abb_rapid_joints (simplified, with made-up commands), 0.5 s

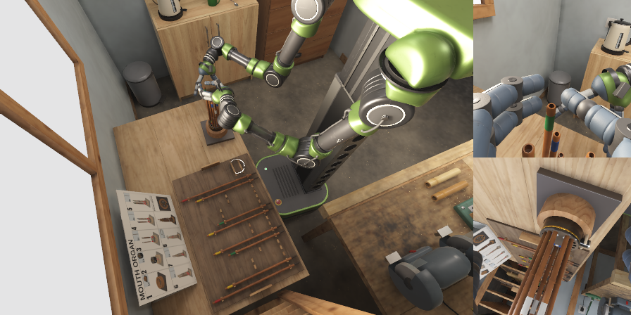R joints 49 6 92 72 -92 133, 464 -378 937, 18 66 -73, -90 -18 -39, 126, tips 0 -75 146, 12 74 147, -12 74 147. L joints -35 10 102 71 -71 35, 489 -254 1118, 50 -84 -21, -86 -51 0, 16, tips 0 17 145, 12 -16 146, -12 -16 147. Torso joints 693. Base. Camera 559 502 1911, -12 -43 -90, -96 28 0
T_ROB_R: MoveAbsJ [48.6,6.0,91.7,71.9,-91.9,133.5], v10, fine, tool0;
T_ROB_R: g_MoveTo 126.1;
T_ROB_R: Set_thumb [0.0,-75.4,145.8];
T_ROB_R: Set_index [11.5,73.8,147.0];
T_ROB_R: Set_middle [-11.5,73.9,147.0];
T_ROB_L: MoveAbsJ [-35.0,10.2,101.9,71.0,-70.9,35.3], v10, fine, tool0;
T_ROB_L: g_MoveTo 15.9;
T_ROB_L: Set_thumb [0.0,17.1,145.0];
T_ROB_L: Set_index [11.5,-15.6,146.5];
T_ROB_L: Set_middle [-11.5,-16.1,147.0];
Set_torso [692.8];
Set_base [0.0,0.0,0.0];

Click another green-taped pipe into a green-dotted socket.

T_ROB_R: MoveAbsJ [48.6,5.9,91.8,71.9,-91.9,133.5], v10, fine, tool0;
T_ROB_R: Set_thumb [0.0,-74.5,145.7];
T_ROB_R: Set_index [11.5,73.7,147.1];
T_ROB_R: Set_middle [-11.5,73.8,147.0];
T_ROB_L: MoveAbsJ [-38.1,14.8,106.8,59.7,-79.0,55.4], v100, fine, tool0;
T_ROB_L: g_MoveTo 17.3;
T_ROB_L: Set_thumb [0.0,17.0,145.1];
T_ROB_L: Set_index [11.5,-16.7,146.5];
T_ROB_L: Set_middle [-11.5,-17.1,147.0];
Set_base [-0.1,0.0,0.0];
